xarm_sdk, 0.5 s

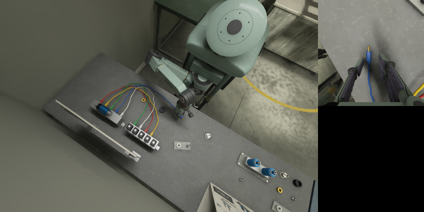R 463 6 40, 4 10 -99, 92 -39 0, 40. Base. Camera 835 -5 968, -34 -15 -93, -54 84 7
arm.set_servo_cartesian([463.0, 5.8, 39.7, -179.7, -5.9, 66.9])
arm.set_gripper_position(281)
base.move(0.0, 0.0, 0.0)

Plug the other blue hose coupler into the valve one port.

arm.set_servo_cartesian([463.9, 6.5, 21.2, -179.8, -6.1, 67.2])
arm.set_gripper_position(3)
base.move(-0.1, 0.0, 0.0)
